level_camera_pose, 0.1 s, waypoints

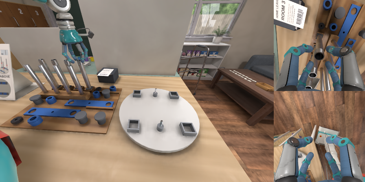R 458 -13 -110, 0 100 0, -88 0 -48, 46, tips 0 -30 123, 30 0 123, 0 30 123, -30 0 123. L -295 144 472, -1 100 0, 84 1 -55, 46, tips 0 30 123, 30 0 123, 0 -30 123, -29 0 123. Base. Head 32 36. Camera 1128, 0 59 81, 100 0 0
R615497222500600500412500452046t500500500i500500500m500500500r500500500 L426536368499600500584501445046t500500500i500500500m500500500r500500500 B500500500 E500500

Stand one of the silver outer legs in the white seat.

R615497222500600500412500453046 L426545368499600500584501445046t500501500 E499500
